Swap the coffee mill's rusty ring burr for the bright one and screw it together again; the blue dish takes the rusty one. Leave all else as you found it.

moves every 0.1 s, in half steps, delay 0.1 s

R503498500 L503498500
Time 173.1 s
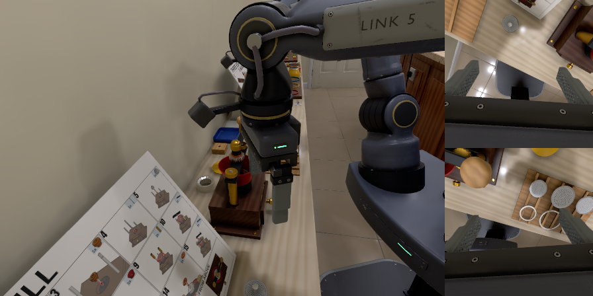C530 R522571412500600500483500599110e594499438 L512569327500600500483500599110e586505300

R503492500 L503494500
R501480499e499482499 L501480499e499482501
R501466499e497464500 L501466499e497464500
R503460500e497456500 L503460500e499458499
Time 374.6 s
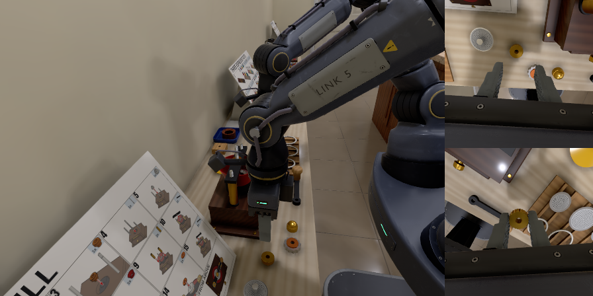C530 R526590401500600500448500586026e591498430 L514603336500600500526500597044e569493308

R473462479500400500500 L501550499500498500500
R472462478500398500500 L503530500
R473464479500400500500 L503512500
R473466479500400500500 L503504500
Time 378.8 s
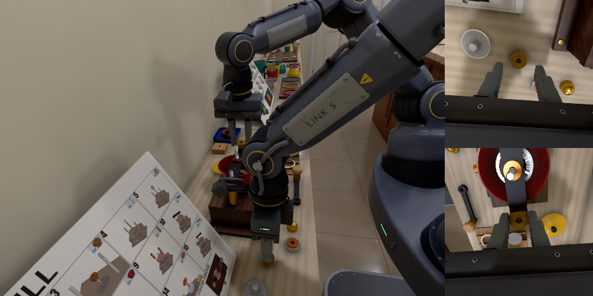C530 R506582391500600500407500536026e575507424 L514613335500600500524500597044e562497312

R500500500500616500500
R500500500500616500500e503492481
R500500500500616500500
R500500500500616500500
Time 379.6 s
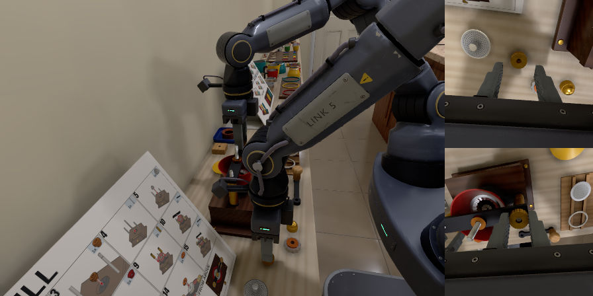C530 R506582391500600500532500595026e577503415 L514613335500600500524500597044e562496312

R500500500500616500500
R500500500500616500500
R500500500501616501500
R500500500501616501500
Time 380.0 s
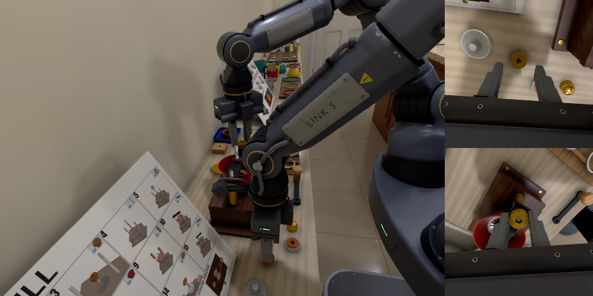C530 R506582391500600500595500532026e579501409 L514613335500600500524500597044e562496312

R500500500500614500500
R500500500500616500500
R500500500500610500510
R500500500500570500509
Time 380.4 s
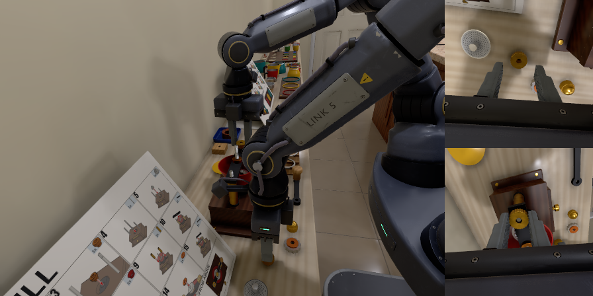C530 R506582391500600500588500452026e580501403 L514613335500600500524500597044e562496312

hold
hold
R503498500500494500500
R506498500500456500500
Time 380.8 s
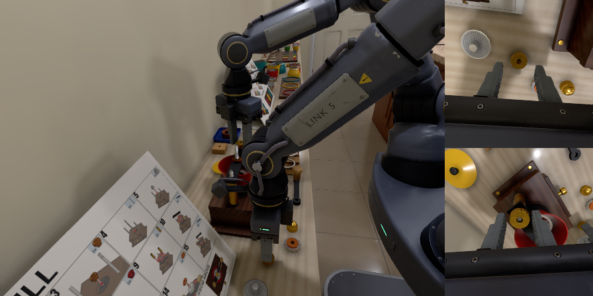C530 R505582391500600500569500428035e580501400 L514613335500600500524500597044e562496312

R504498501500414500500
R501498501500390500500
R501498501500384500500
R503500500500384500500
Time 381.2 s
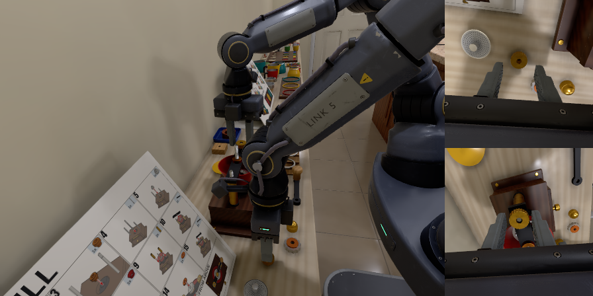C530 R505582391500600500595500470035e579501404 L514613335500600500524500597044e562496312

R503500500500386500500
R503498500500386500500
R501498501500388500500
R501498501500388500500
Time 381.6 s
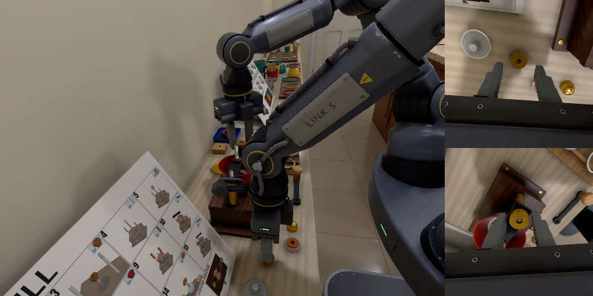C530 R505582390500600500586500550035e578502410 L514613335500600500524500597044e562496312

R501498499499386501500
R503498500500388500500
R503500500500388500500e488514532
R501500501500386500500
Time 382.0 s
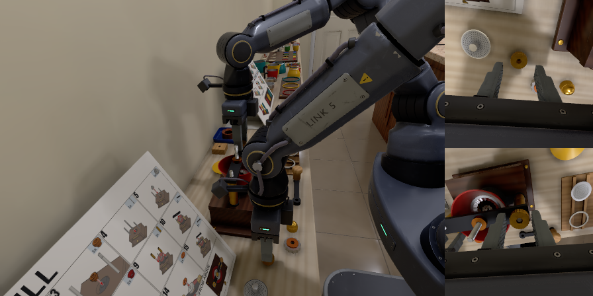C530 R505582391500600500524500597035e577503415 L514613335500600500524500597044e562496312

R501500501500388500500
R503498500500384500500
R503498500500386500500
R503498500500386500500
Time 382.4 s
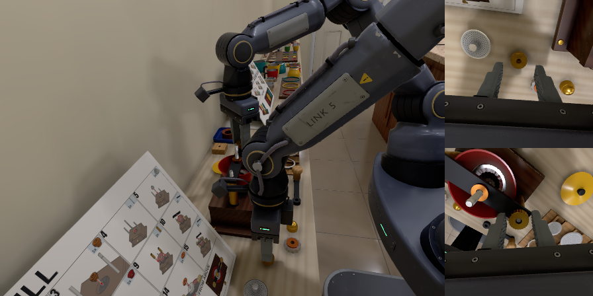C530 R505582391500600500445500584035e575506421 L514613335500600500524500597044e562496312

R503500500500386500500
R500500500500384500500
R501498501500388500500
R503498500500388500500
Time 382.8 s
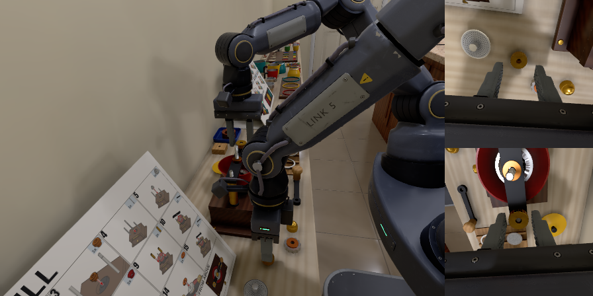C530 R505582391500600500401500517035e574508426 L514613335500600500524500597044e562496312

R503498500500388500500
R503500500500386500500
R503500500500388500500
R503500500500386500500
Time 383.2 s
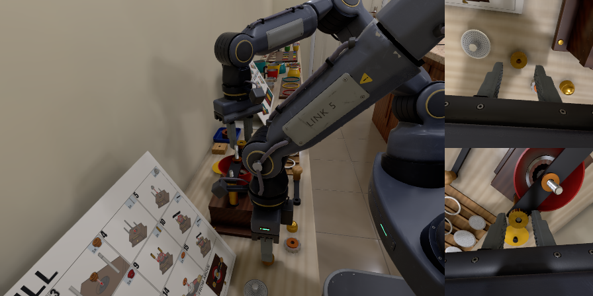C530 R505582391500600500420500440035e572511430 L514613335500600500524500597044e562496312

R501498499499396501500
R500498500499432501500
R501498501500472500500
hold
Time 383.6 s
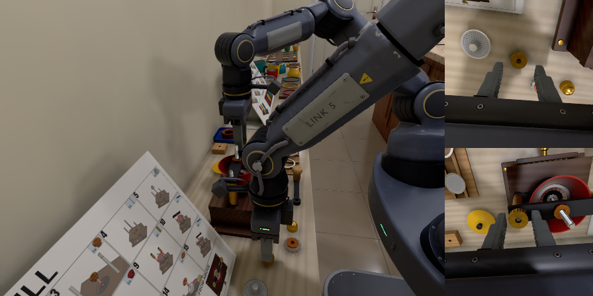C530 R505582390500600500474500403035e571514433 L514613335500600500524500597044e562496312

R501498499500500500482
hold
hold
R503500500
hold
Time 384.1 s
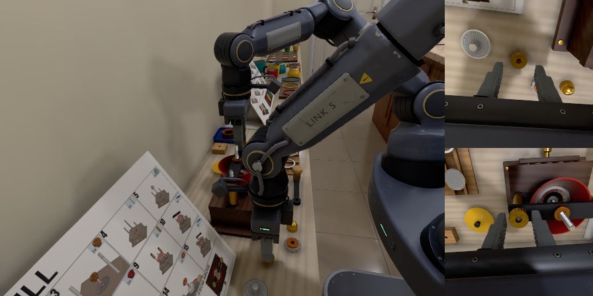C530 R505582391500600500479500402035e570514433 L514613335500600500524500597044e562496312

hold
hold
hold
R503500500500546500500
R503500500500592500500e504492490
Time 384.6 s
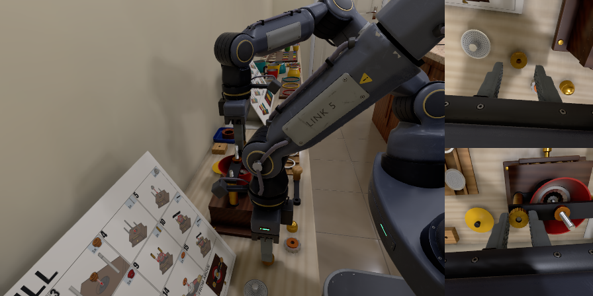C530 R505582391500600500477500403027e570514433 L514613335500600500524500597044e562496312

R503500500500612500500
R504500498500612500500
R504500498500614500500
R503500497500616500500
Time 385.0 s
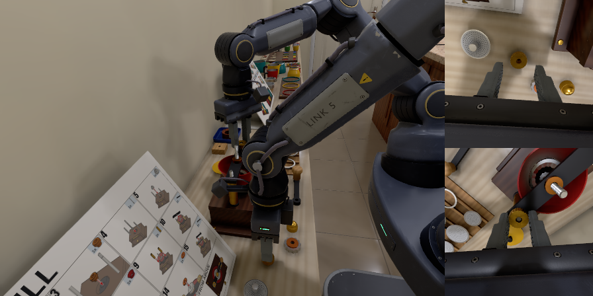C530 R505582391500600500420500439027e572511431 L514613335500600500524500597044e562496312

R503500497500612500500
R501500499500614500500
R501500499500614500500
R501500499500614500500
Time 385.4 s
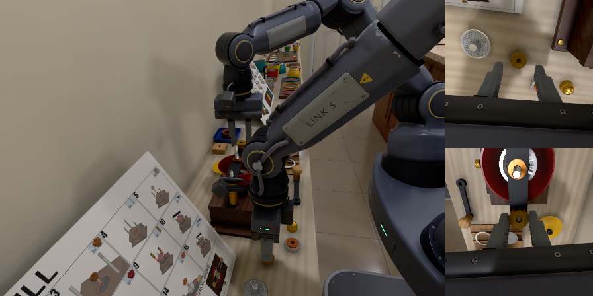C530 R506582391500600500404500527027e574508426 L514613335500600500524500597044e562496312

R500500497500614500500
R500500497500614500500
R500500497500614500500
R499500499500614500500
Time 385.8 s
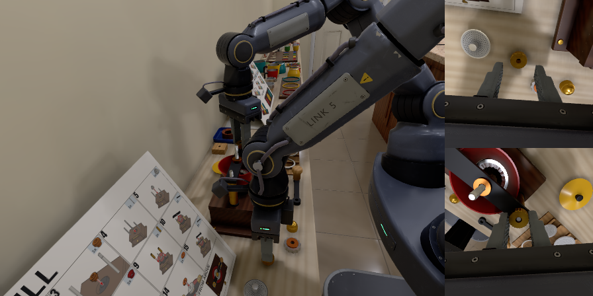C530 R506582391500600500454500589027e576505421 L514613335500600500524500597044e562496312

R499500499500614500500
R499500499500614500500
R499500499501616501500
R500500500501614501500
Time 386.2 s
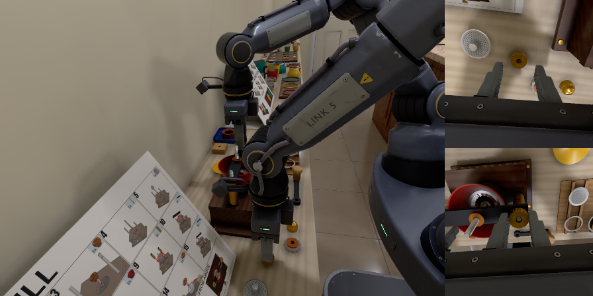C530 R506582391501600500533500594027e577503416 L514613335500600500524500597044e562496312

R499500501501612501500e504496480
R499500501501614501500
R499500501501614501500
R499500501501614501500
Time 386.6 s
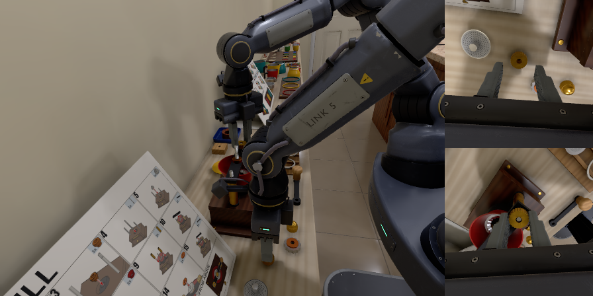C530 R506582390500600500592500540027e578502411 L514613335500600500524500597044e562497312

R500500503501614501500
R501500501501614501500
R501500501500612500500
R501500501500606500510
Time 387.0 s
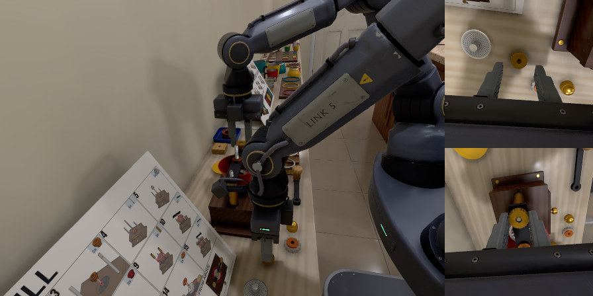C530 R505582390500600500592500461027e579501405 L514613335500600500524500597044e562497312

R501500501501568501508
R501500501500528500500
hold
hold
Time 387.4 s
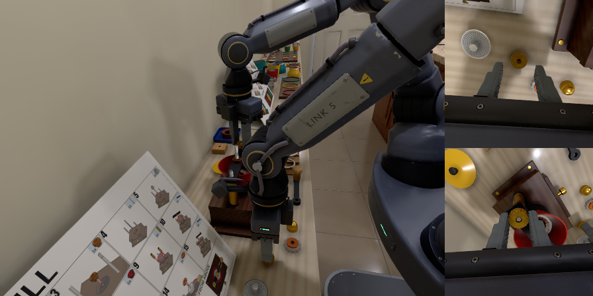C530 R505582390500600500569500428031e580501401 L514613335500600500524500597044e562496312

hold
R503498500501492501500
R503498500501456501500
R503498500500414500500
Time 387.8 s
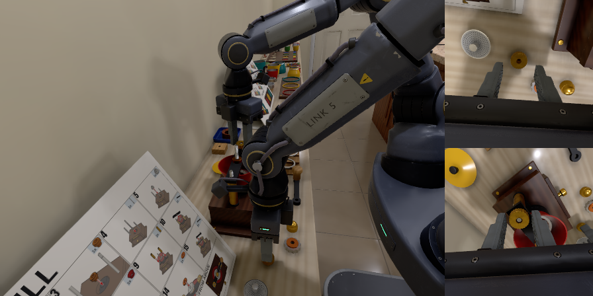C530 R505583390500600500573500431035e580501401 L514613335500600500524500597044e562496312

R501498501500390500500
R501498501500386500500
R503498500500386500500
R503498500500388500500
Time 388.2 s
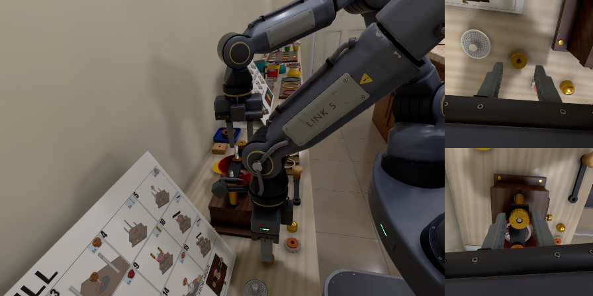C530 R505582391500600500600500502035e579501406 L514613335500600500524500597044e562496312

R503498500500388500500
R501500501500384500500
R501500501500386500500
R501498501500388500500
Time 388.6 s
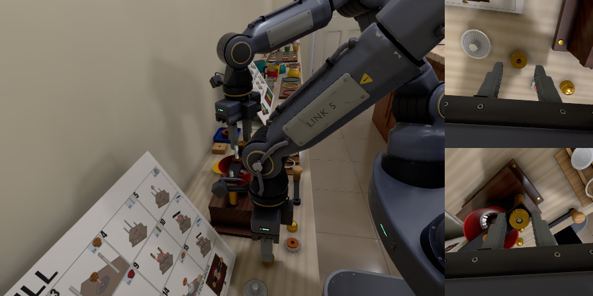C530 R505583391500600500567500574035e578502412 L514613335500600500524500597044e562496312

R503498500500388500500
R503498500500388500500
R503500500500388500500
R503500500500388500500
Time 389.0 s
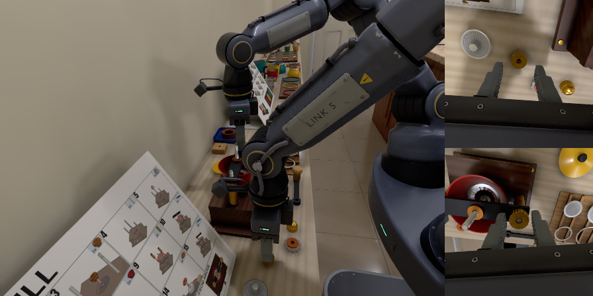C530 R505582391500600500492500600035e577504417 L514613335500600500524500597044e562496312

R503500500500388500500
R503498500500386500500
R500498500500384500500
R501498501500388500500e487518526
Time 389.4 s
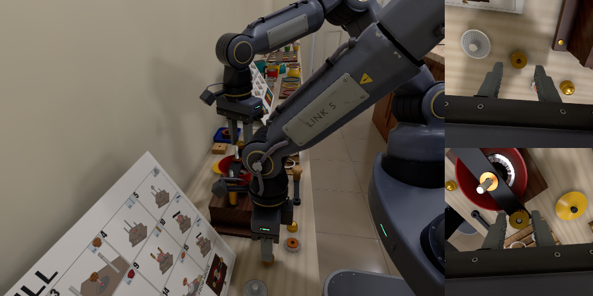C530 R506582390500600500429500570035e575506422 L514613335500600500524500597044e562496312

R503500500500388500500
R503500500500388500500
R503498500500388500500
R501498501499386501500
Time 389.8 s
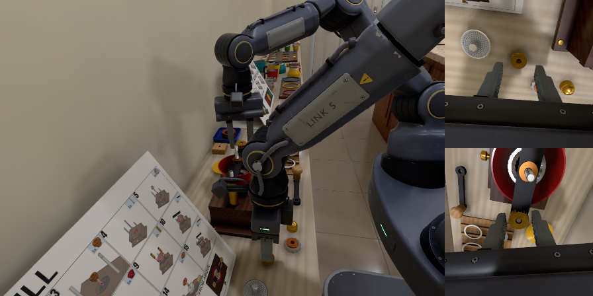C530 R505583391501600500401501487035e573509427 L514613335500600500524500597044e562496312

R503498500499386501500
R503500500500386500500
R501500499501384501500
R500500500500392500500
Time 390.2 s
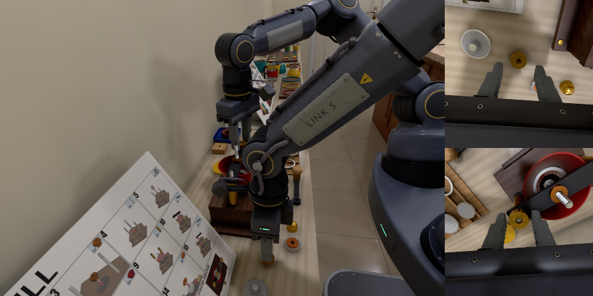C530 R505582391500600500442500419035e572512431 L514613335500600500524500597044e562496312

R503498500500432500500
R503498500500472500500
hold
R501498499500500500482
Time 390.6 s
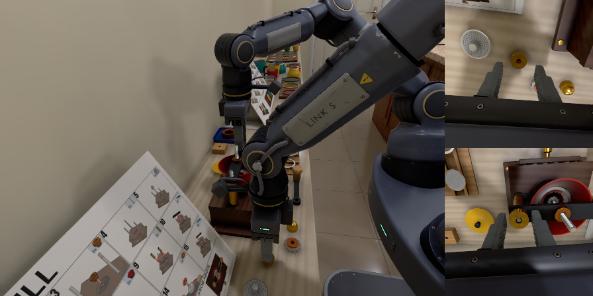C530 R505582391500600500479500402035e570514433 L514613335500600500524500597044e562496312

hold
hold
hold
hold
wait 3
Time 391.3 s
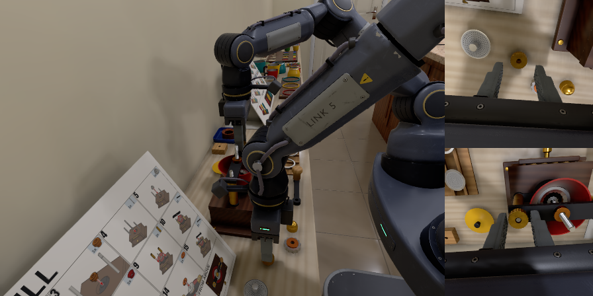C530 R505582391501600500479501402027e570514433 L514613335500600500524500597044e562496312

hold
hold
R503498500500546500500
R503500500500590500500
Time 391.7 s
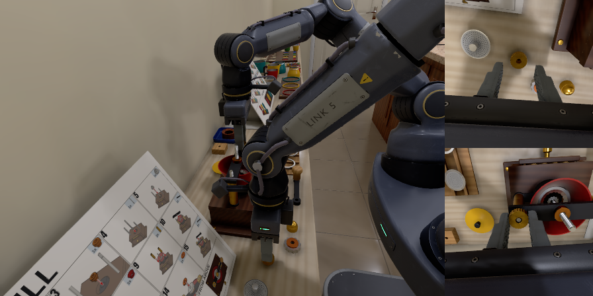C530 R505582391500600500479500402026e570514433 L514613335500600500524500597044e562496312

R503500500500610500500e506488487
R503500500500614500500
R501500499500616500500
R501498499500612500500
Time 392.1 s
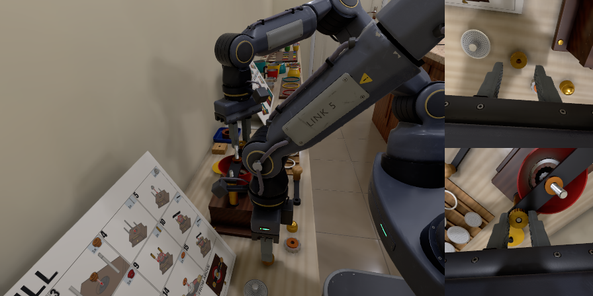C530 R505582391500600500414500448026e572512430 L514613335500600500524500597044e562496312

R501498499500614500500
R501500499500612500500
R501500499500614500500
R501500499500612500500
